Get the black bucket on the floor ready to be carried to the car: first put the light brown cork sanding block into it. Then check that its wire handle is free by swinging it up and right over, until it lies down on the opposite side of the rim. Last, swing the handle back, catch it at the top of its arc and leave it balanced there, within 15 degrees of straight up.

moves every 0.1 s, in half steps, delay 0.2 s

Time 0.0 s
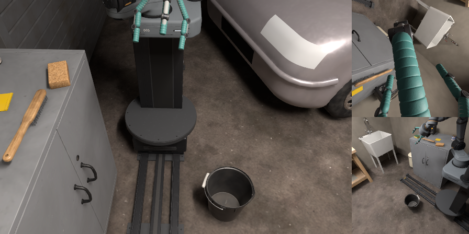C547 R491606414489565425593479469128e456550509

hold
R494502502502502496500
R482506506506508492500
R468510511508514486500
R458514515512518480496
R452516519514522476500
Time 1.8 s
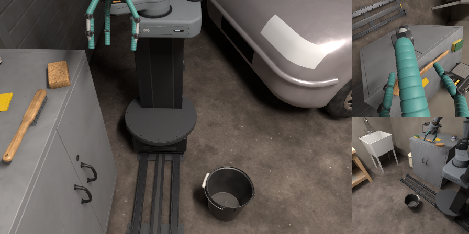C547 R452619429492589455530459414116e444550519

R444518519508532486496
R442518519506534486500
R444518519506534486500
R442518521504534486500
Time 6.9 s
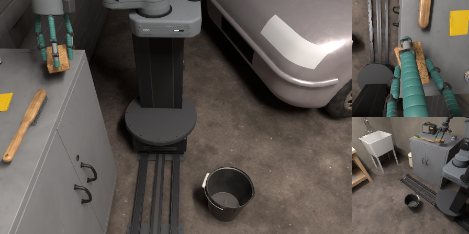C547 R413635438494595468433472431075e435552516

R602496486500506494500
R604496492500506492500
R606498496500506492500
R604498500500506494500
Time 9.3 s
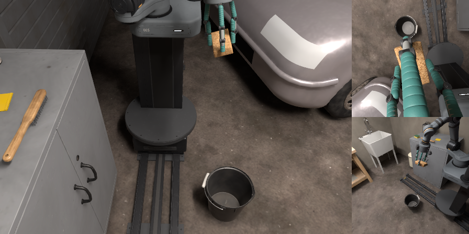C547 R545638467516596477412504454075e481553500

R579510565506504490500
R575510563506504492500
R561510553504502494500
R543508539504502494500
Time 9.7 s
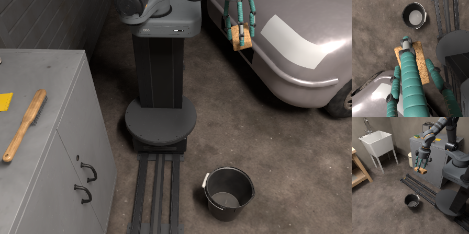C547 R564641481521596481410511458075e493556502

R522502520
hold
R500500500
hold
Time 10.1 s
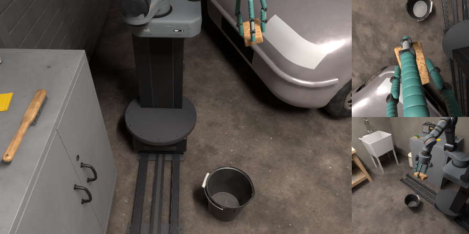C547 R572642488523596483410515460075e497557503

B501500500
B507500500
B519500500
B533500501
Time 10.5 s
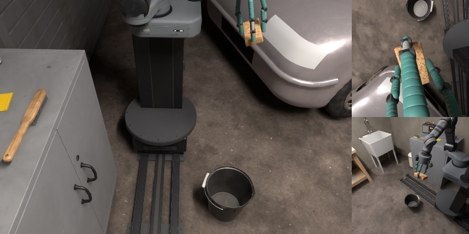C547 R572642487524596483410515460075e497557502

B546500501
B555500501
B559500501
B559500501
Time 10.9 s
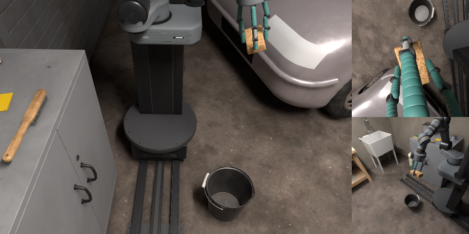C547 R571642469524596483410515459075e497557483

B557500501
B552500501
B542500501
B531500501
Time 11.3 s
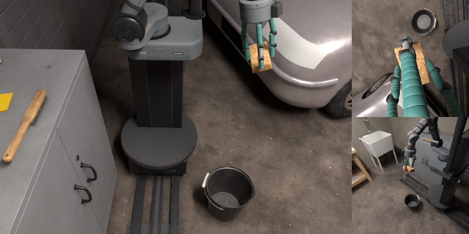C547 R571643443524596483410515459075e497557458

B517500501
hold
hold
hold
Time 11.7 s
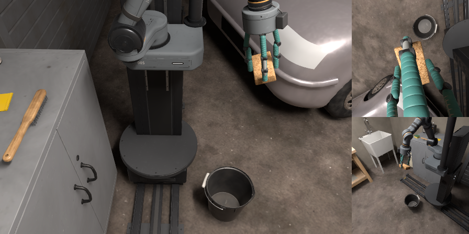C547 R571643434524596483410515459075e497557449

hold
hold
hold
hold
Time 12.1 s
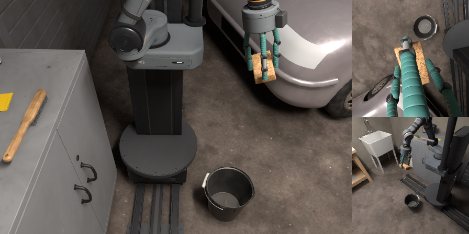C547 R571642435524596483410515459075e497557449

R500500500
R500506500
R500514500e500514500
R500522500e498524500
R500528500e498530500
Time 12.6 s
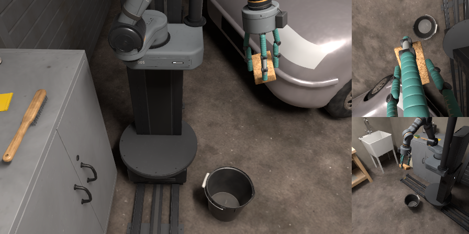C547 R571643435524596483410515459075e497558449

R500534500e500534500
R500540500e500540500
R500546500e502542500
R500548500e502542500
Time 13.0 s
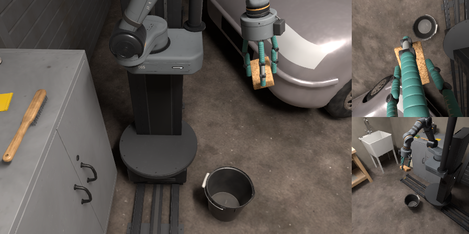C547 R571651435524596483410515459075e497566449

R500546500e502542500
R500540500e500540500
R500538500e500540500
R500540500e500540500
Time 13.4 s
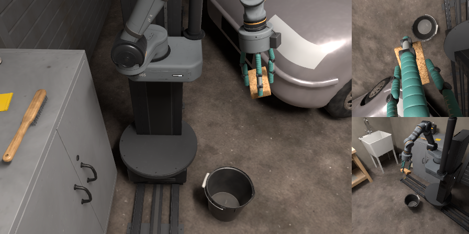C547 R571661435524596483410515459075e497575449

R500538500e500538500
R500538500e500538500
R500538500e500538500
R500538500e500538500
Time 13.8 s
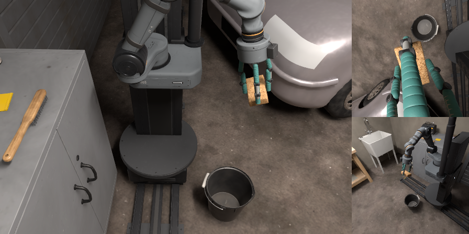C547 R571670435524596483410515459075e497584449

R500536500e500538500
R500536500e498538500
R500538500e498540500
R500540500e500540500
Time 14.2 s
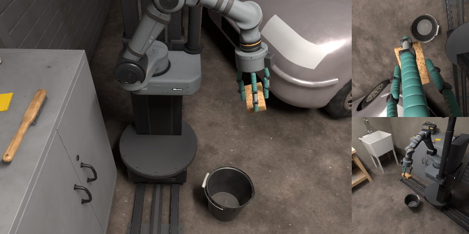C547 R571678435524596483410515459075e497593449

R500540500e500538500
R498540500e500538500
R500538500e498538500
R500536502e500538500
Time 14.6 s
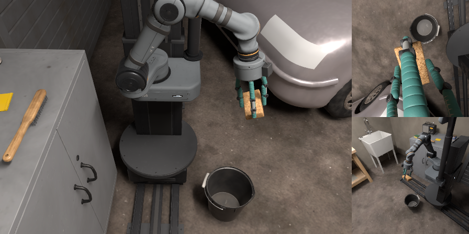C547 R571687435524596483410515459075e497601449

R500536500e500538500
R500536500e500538500
R500538500e500538500
R500538500e500538500
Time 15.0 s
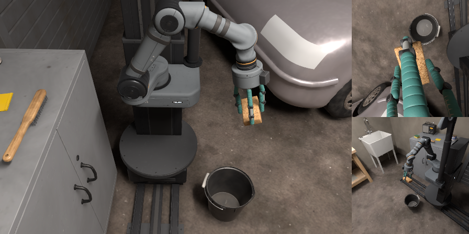C547 R571695435524596483410515459075e497610449

R500538500e500538500
R500538500e500538500
R500538500e500538500
R500536500e500536500
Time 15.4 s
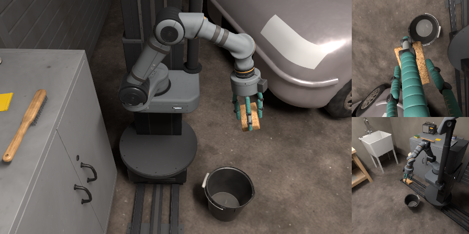C547 R571704435524596483410515459075e497618449

R500534500e500536500
R500536500e498536500
R500536500e500536500
R500536500e500536500
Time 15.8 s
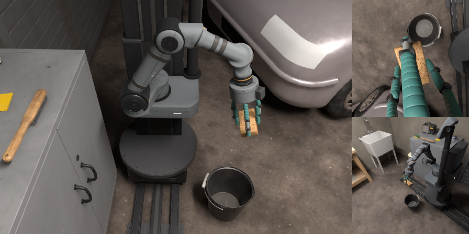C547 R571712435524596483410515459075e497626449

R500534500e500536500
R498532500e498536500
R500526500e496534500
R500518500e498526498
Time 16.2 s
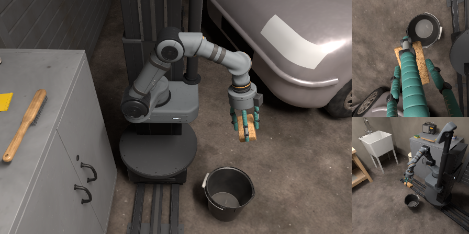C547 R571720435524596483410515459075e497634449

R500510500e500512498
Re500504500
hold
hold
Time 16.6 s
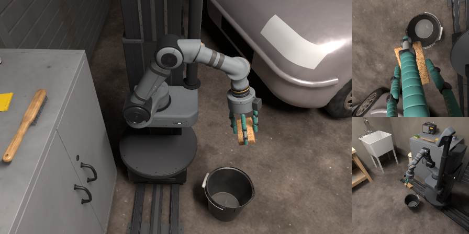C547 R571723435524596483410515459075e497638449

R500502500
R500506500
R500514500e500514500
R500522500e500524500
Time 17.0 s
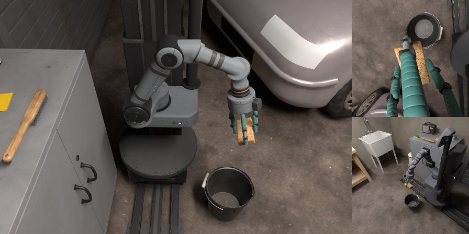C547 R571723435524596483410515459074e497638449

R500528500e498532500
R500534500e500536500
R500542500e500540500
R500548500e502542500
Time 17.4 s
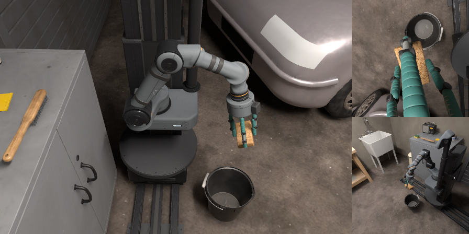C547 R571730435524596483410515459074e497645449

R500552500e502544500
R500548500e502544500
R500546500e500544500
R500540500e500542500
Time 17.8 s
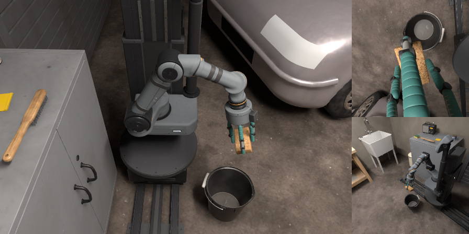C547 R571741435524596483410515459074e497654449

R500540500e500542500
R500542500e500542500
R500544500e500542500
R500540500e500542500
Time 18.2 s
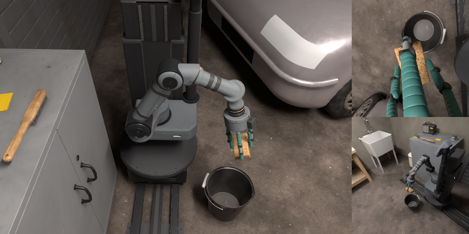C547 R571750435524596483410515459074e497664449

R500542500e500542500
R500540500e500540500
R500538500e500540500
R500540500e500540500
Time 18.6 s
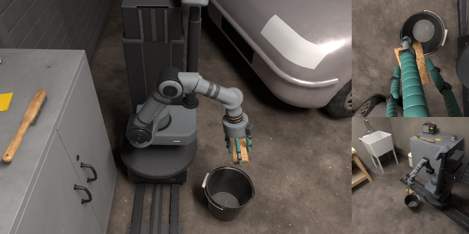C547 R571759435524596483410515459074e497673449

R500542500e500540500
R500540500e500540500
R500538500e500540500
R500540500e500540500
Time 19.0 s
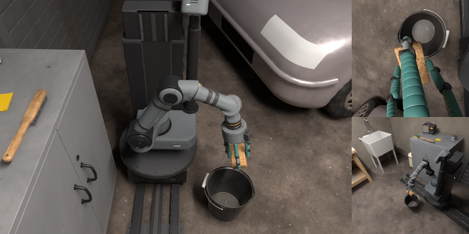C547 R571768435524596483410515459074e497682449

R500538500e500538500
R500536502e500538500
R500538500e500540500
R500542500e500540500
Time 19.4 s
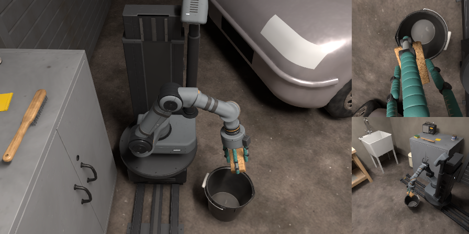C547 R571777435524596483410515459074e497690449

R500542500e500540500
R500540500e500540500
R500538500e498540500
R500536500e498538500
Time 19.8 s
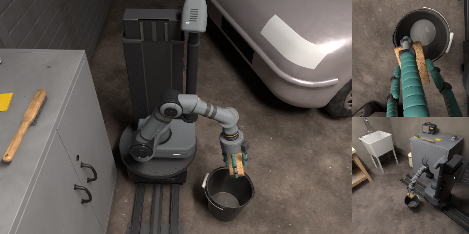C547 R571786435524596483410515459074e497699449

R500538500e500538500
R500540500e500538500
R500538500e500538500
R500536500e498538500
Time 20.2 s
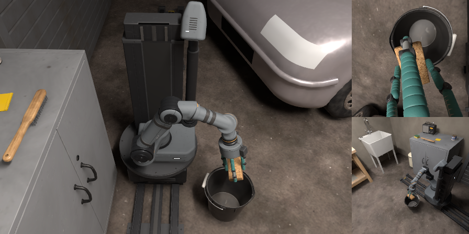C547 R571794435524596483410515459074e497708449

R500534500e498538500
R500528500e498536500
R500522500e498530500
R500514500e498518500
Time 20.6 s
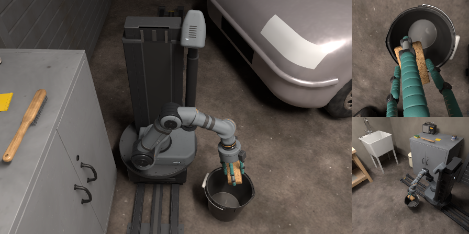C547 R571802435524596483410515459074e497716449

hold
R500502500
hold
hold
hold
